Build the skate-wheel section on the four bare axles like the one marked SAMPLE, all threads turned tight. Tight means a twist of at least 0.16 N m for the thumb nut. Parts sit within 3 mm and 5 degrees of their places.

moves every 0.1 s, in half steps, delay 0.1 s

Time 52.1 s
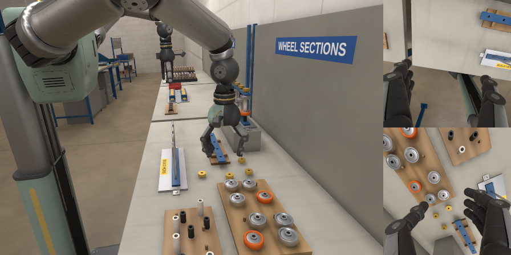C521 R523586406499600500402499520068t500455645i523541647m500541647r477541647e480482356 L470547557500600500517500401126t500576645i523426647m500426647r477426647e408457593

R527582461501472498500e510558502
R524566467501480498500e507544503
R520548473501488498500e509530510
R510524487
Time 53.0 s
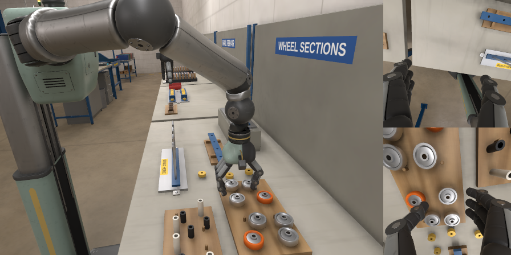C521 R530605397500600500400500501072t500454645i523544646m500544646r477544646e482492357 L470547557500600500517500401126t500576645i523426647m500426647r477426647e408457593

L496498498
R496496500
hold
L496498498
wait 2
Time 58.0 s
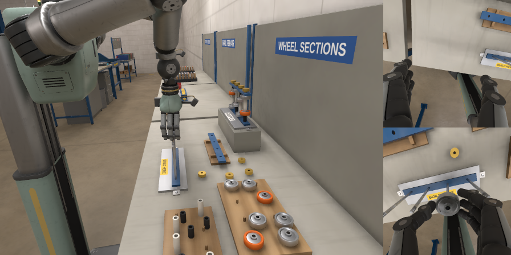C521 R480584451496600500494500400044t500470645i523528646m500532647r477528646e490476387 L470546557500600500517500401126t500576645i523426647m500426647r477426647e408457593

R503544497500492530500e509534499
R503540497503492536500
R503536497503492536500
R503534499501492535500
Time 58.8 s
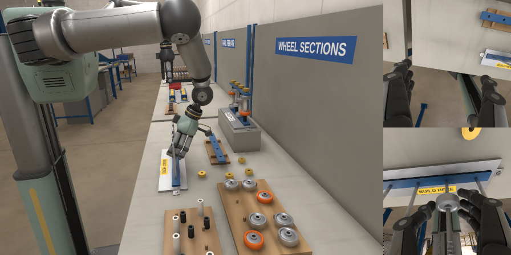C521 R481601451448585496508500400044t500470645i523528646m500531647r477528646e494493398 L470547557500600500517500401126t500576645i523426647m500426647r477426647e408457593

R497560501500476504500
R496556500500478500500
R498542499499486497500e498542532
R499524497e501532513
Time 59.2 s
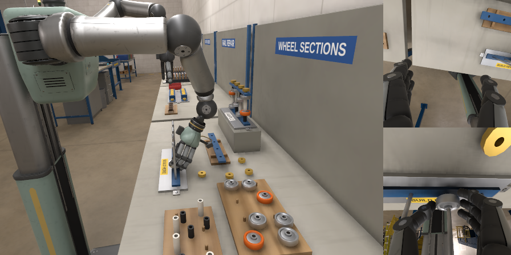C521 R481613451447584488523500403044t500470645i523528646m500532647r477528646e494501409 L470547557500600500517500401126t500576645i523426647m500426647r477426647e407457593

R497508497
hold
R499504497502500501500
hold
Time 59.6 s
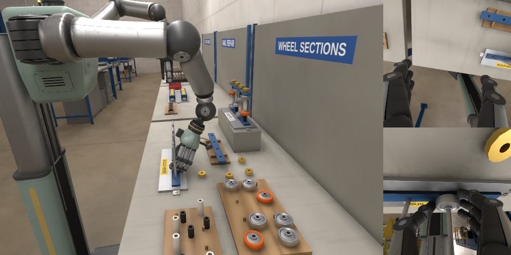C521 R481614451448584487523500403044t500470645i523528646m500532647r477528646e494502409 L470547557500600500517500401126t500576645i523426647m500426647r477426647e408457593

hold
R497502497t500501500m500498500
Rm500499500
Rt500499500m500501500
Ri500501500r500501500
R497498497t500499500i500502500m500501500r500502500
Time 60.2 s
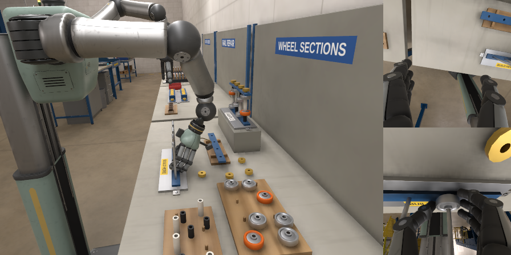C521 R481614451447584487523500403046t500469645i523528646m500533647r477528646e494502409 L470547557500600500517500401126t500576645i523426647m500426647r477426647e408457593

R501494498t500498500m500501500
R511478500503500493500t500496500i500504500m500503500r500504500
R523460503505500483500t500492500i500508501m500507500r500507500
R526448504506500474500t500490500i500511501m500509500r500510500
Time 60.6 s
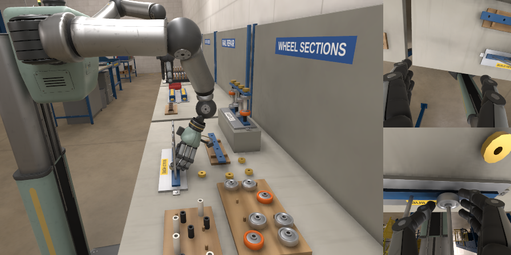C521 R484610452453587489523500403052t500466645i523532646m500535647r477532646e495498406 L470547557500600500517500401126t500576645i523426647m500426647r477426647e408457593

R530446500506500470500t500488500i500513501m500511500r500512500
R544456483507502473500i500508500m500507500
R558468463505504478500i500505500
R568484446505506476500m500500499
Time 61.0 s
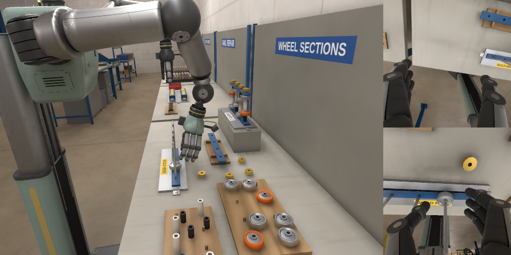C521 R494600449471595493522500402072t500456645i523543647m500545647r477542646e494488396 L470547557500600500517500401126t500576645i523426647m500426647r477426647e408457593

R570496436507506473500m500499500
R566502430504508474500
R564506429504510474500
R566510430504510476500e484516433
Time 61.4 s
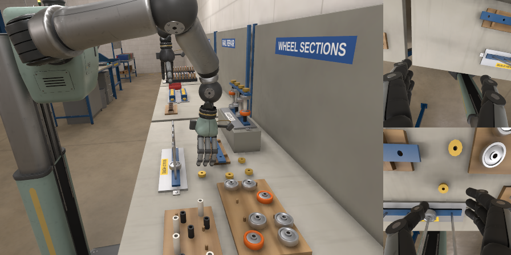C521 R510601435490600499516500401072t500455645i523544647m500544647r477543646e491485381 L470547557500600500517500401126t500576645i523426647m500426647r477426647e408457593

R564512433504510480500e484522439
R558512437501508487500
R552512448500506496500
R543510457e498522488
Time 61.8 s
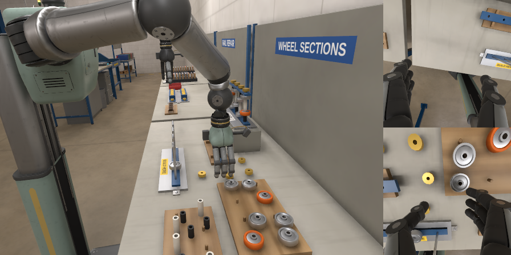C521 R523604422500600500510500400072t500455645i523544647m500544647r477543646e488489371 L470546556500600500517500401126t500576645i523426647m500426647r477426647e407457593

R536510465501502498500e497526486
R520504478e499516493
hold
R498498499
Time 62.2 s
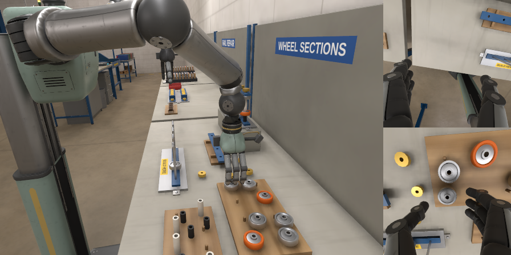C521 R529605417500600501509501400072t500455645i523544647m500544647r477543646e488492369 L470546556500600500517500401126t500576645i523426647m500426647r477426647e408457593

hold
hold
hold
R497522501t500503500i500496500m500497500r500496500
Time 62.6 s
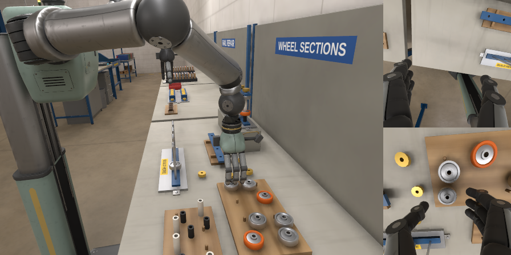C521 R529605417500600501509500400072t500455645i523544647m500544647r477543646e488492369 L470547557500600500517500401126t500576645i523426647m500426647r477426647e408457593

R497544501t500507500i500493500m500493500r500493500
R497544501t500510500i500490500m500490500r500490500
R499532502500500500500t500512500i500489500m500489500r500489500
R498518499t500503499i500498500m500498500r500498500
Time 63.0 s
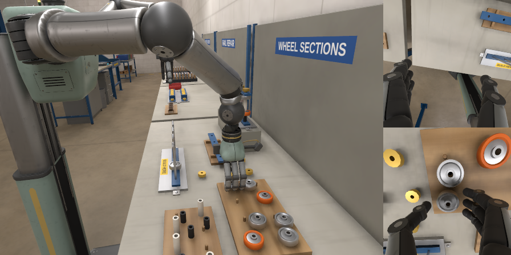C521 R529614418500600500509500400055t500463645i523535647m500535647r477534646e489497372 L470547556500600500517500401126t500576645i523426647m500426647r477426647e408457593

R496508498t500514497i500492499m500492499r500493499
Rt500502500i500498500m500497500r500498500
Ri500499500m500499500r500500501
Rt500509498i500496499m500494499r500496500
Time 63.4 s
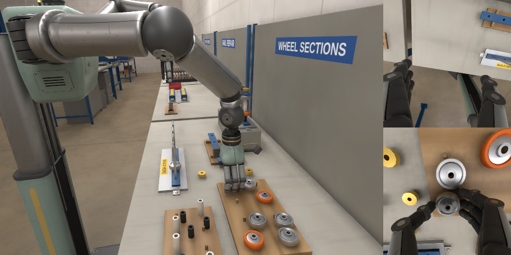C521 R529615417500600500509500400047t500468645i523531646m500532647r477531646e489498372 L470546556500600500517500401126t500576645i523426647m500426647r477426647e408457593

Rt500520494i500491498m500489497r500491498
R500496500t500522493i500489498m500488497r500489497
R498488499t500518495i500491499m500484497r500490498
R499474497t500511498i500496500m500487498r500496500
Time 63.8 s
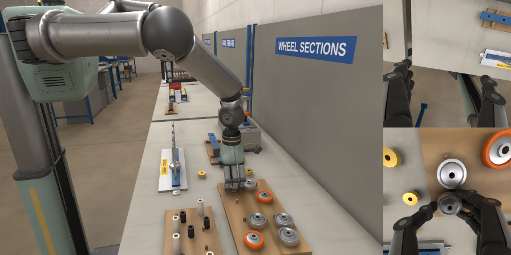C521 R529615418500600500509500400042t500474643i523524645m500534647r477523645e489497372 L470547557500600500517500401126t500576645i523426647m500426647r477426647e408457593

R496462500t500507499i500499500m500489499r500499501
R478446521500502500500t500504500i500501501m500491499r500501501
R459434548t500502500i500502501m500492499r500502501
R445436566500504500500t500501500i500503501r500503501
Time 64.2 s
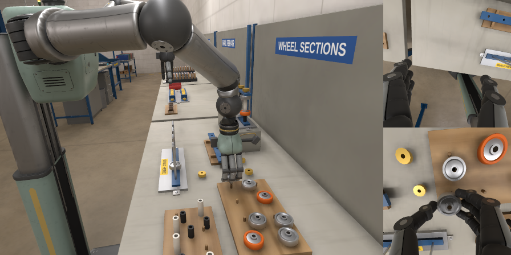C521 R524604423500600501508501400044t500472645i523525646m500533647r477524646e488492370 L470546556500600500517500401126t500576645i523426647m500426647r477426647e408457593

R439444574t500501500m500493499r500503500
R438448576499506502500t500500499i500502500m500494499
R438450576499508502500i500502500r500502500e511474546
R437454576500506500500t500501500m500495499
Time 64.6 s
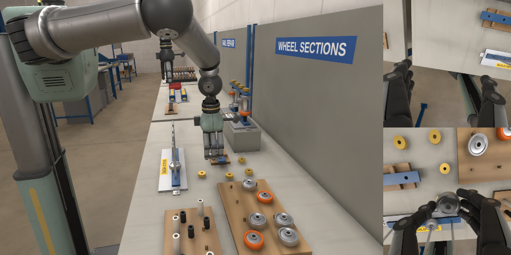C521 R511592439500600500503500400045t500470645i523527647m500532647r477527646e490486377 L470547557500600500517500401126t500576645i523426647m500426647r477426647e408457593

R435454579500506500500t500501500
R436456577500508500500
R436456577502508501500e507476568
R435458579502508501500e501458576
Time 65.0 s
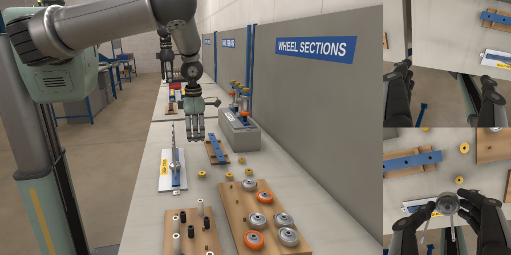C521 R497582457501600500498500400045t500469645i523528647m500532647r477528646e492481390 L470547557500600500517500401126t500576645i523426647m500426647r477426647e408457593

R435460579500508500500e498460584
R434462577500506500500e496474578
R435462579502506501500e489466580
R439468574e484464582
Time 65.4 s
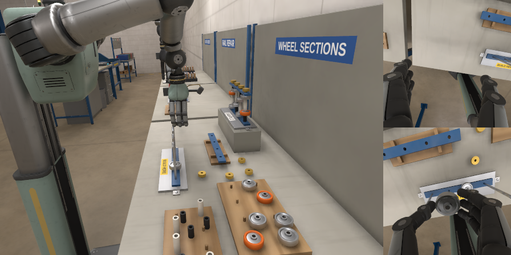C521 R483574475501600500493500400045t500469645i523528647m500531647r477528646e491472408 L470547557500600500517500401126t500576645i523426647m500426647r477426647e408457593

R445474566500504500500e485476574
R451484556e488492562
R460490544501502503500e488500549
R478496523
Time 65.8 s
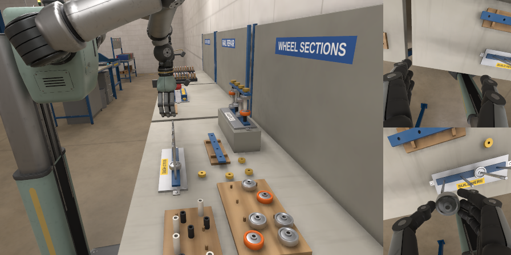C521 R473570488500600500490500400045t500469645i523528647m500531647r477528646e487469422 L470547557500600500517500401126t500576645i523426647m500426647r477426647e408457593

R493498506
hold
hold
hold
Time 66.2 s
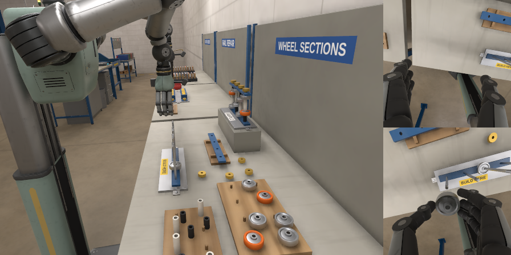C521 R472570489500600500490500400045t500469645i523528647m500531647r477528646e487469422 L470547557500600500517500401126t500576645i523426647m500426647r477426647e408457593

hold
R516516498
R532534496
R524534495
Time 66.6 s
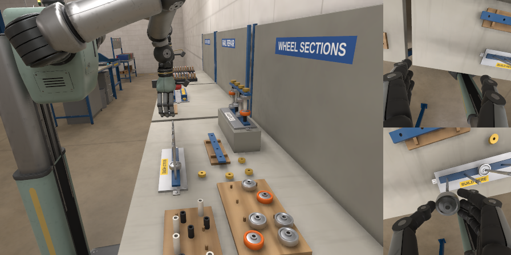C521 R476574489500600500490500400045t500469645i523528647m500531647r477528646e488471422 L470547557500600500517500401126t500576645i523426647m500426647r477426647e408457593

R509524495
R500518496
R496520498
R498530499501496503500
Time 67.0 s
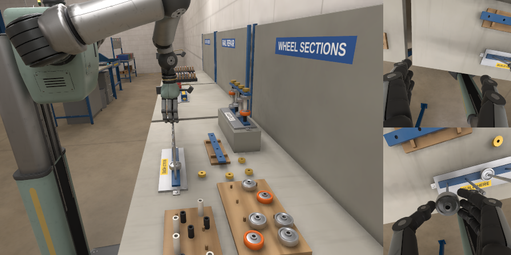C521 R477580489500600500490500400045t500469645i523528647m500531647r477528646e489475423 L470547557500600500517500401126t500576645i523426647m500426647r477426647e408457593

R499544497501490509500
R502548496501490520500
R503544497503490529500
R505538498503492536500
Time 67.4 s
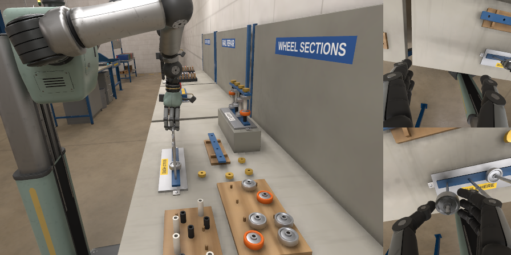C521 R477590489486599500497500400045t500469645i523528647m500531647r477528646e491483422 L470547557500600500517500401126t500576645i523426647m500426647r477426647e408457593

R503536497500492537500m500497500
R501534498501492535500
R502534501501492535500
R503534499499490534500
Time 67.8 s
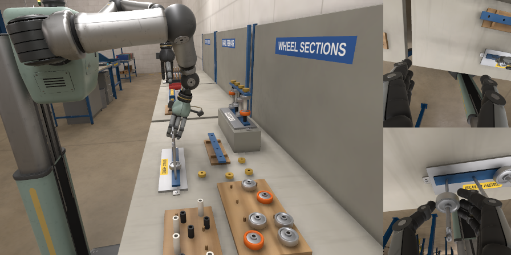C521 R478597489459591499504500400045t500469645i523528647m500531647r477528646e491493425 L470547557500600500517500401126t500576645i523426647m500426647r477426647e408457593

R501536498498488532500
R500548500499482519500r500501500
R497558501500478506500i500501500
R496556500500480500500
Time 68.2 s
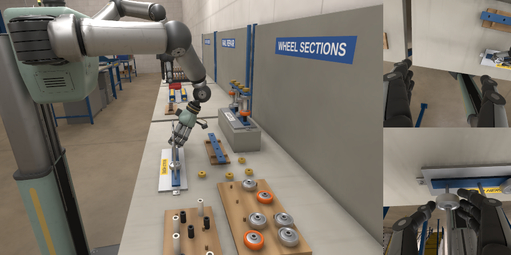C521 R478608489446584491517500401045t500469645i523528647m500531647r477528646e486502439 L470547557500600500517500401126t500576645i523426647m500426647r477426647e408457593

R498544499501486498500t500501500
R499524497
R495510496501498498500t500501500
Rt500502500i500500501m500496499r500499500
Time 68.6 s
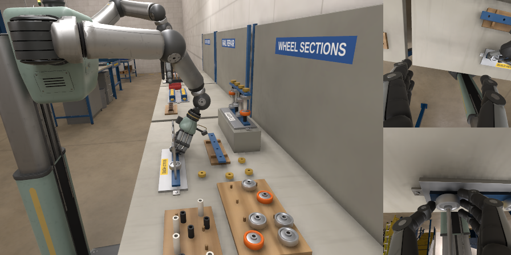C521 R478614489447584487523500403045t500469645i523528646m500531647r477528646e484505444 L470547557500600500517500401126t500576645i523426647m500426647r477426647e408457593

Rt500503499
Rm500497500
R496502498t500501500i500500501m500499500r500501500
Rt500499500i500501500m500501500
Rr500502500
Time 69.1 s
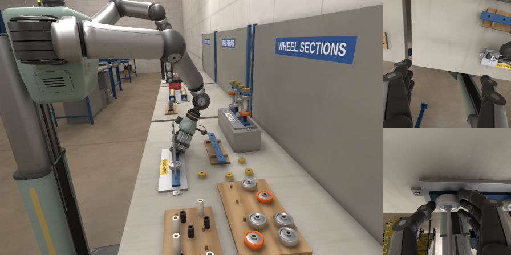C521 R478614489448584487523500403045t500470645i523528646m500532647r477528646e484505444 L470547557500600500517500401126t500576645i523426647m500426647r477426647e408457593

Rt500498500i500501500m500501500r500502500
R497498497t500498500i500502500m500501500r500502500
R499492497t500496500i500504501m500503500r500504500
R511476500502500490500t500493500i500509501m500505500r500506500
R525456502504500480500t500494500i500506501r500506500
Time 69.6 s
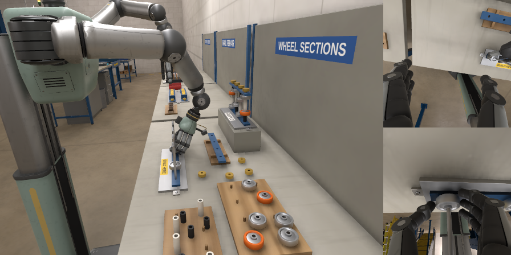C521 R479613489448585488523500403050t500467645i523531646m500534647r477531646e485503442 L470547557500600500517500401126t500576645i523426647m500426647r477426647e408457593

R533442498506500474500m500502499
R533438488507502473500
R533446455505506483500t500499500i500501500
R531458420503510493500
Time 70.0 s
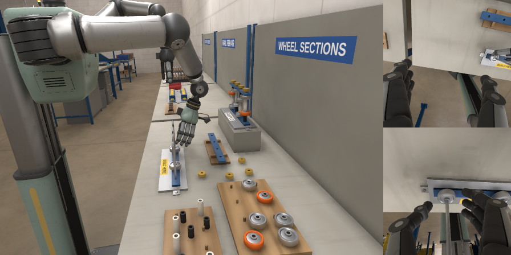C521 R486601488465593492522500403057t500462645i523536647m500537646r477536646e489490431 L470547557500600500517500401126t500576645i523426647m500426647r477426647e408457593

R526472400501514492500
R520482394501518487500
R515486389501520487500
R510490392502520490500
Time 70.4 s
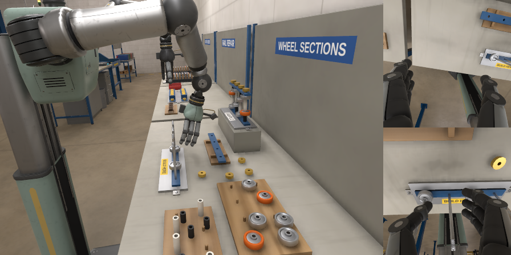C521 R492596467471596497510500401057t500462645i523536646m500537646r477536646e493484405 L470547557500600500517500401126t500576645i523426647m500426647r477426647e408457593

R508492391500522489500
R509494389499526491500
R508496391499528491500
R507498388497528490500
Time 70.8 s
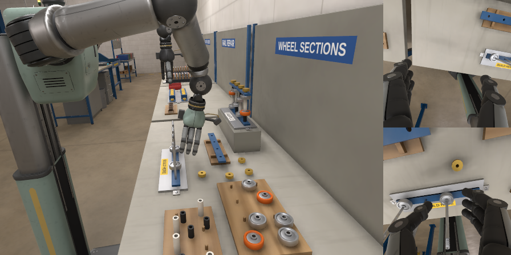C521 R495594443478598502492501400057t500462645i523536646m500537646r477536646e490482379 L470547557500600500517500401126t500576645i523426647m500426647r477426647e407457593

R505500388497530490500e460518386
R506500390497530490500e453522392
R504500389497532492500e447518403
R501500392497532492500e439526406
